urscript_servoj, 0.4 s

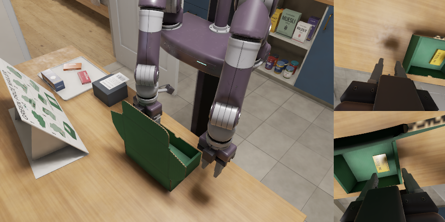R joints -34 47 15 90 0 27 38, 416 56 935, 1 0 -100, -5 -100 0, 68. L joints 22 37 19 101 0 22 -22, 417 331 955, 0 0 -100, -1 -100 0, 34. Torso joints 809. Base. Camera 864 532 1617, -55 -48 -68, -68 73 3
servoj([-0.6010, 0.8234, 0.2635, 1.5757, -0.0040, 0.4716, 0.6562]) # right
rq_move(71) # right
servoj([0.3753, 0.6520, 0.3310, 1.7693, -0.0078, 0.3884, -0.3765]) # left
rq_move(163) # left
set_torso([0.809])
set_base([0.000, 0.000, 0.0000])

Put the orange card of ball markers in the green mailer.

servoj([-0.3605, 0.6360, 0.3210, 1.8849, -0.0030, 0.3059, 0.5084]) # right
servoj([0.3761, 0.6328, 0.3851, 1.7319, -0.0084, 0.3898, -0.3766]) # left
set_torso([0.812])
set_base([0.000, 0.000, 0.0001])
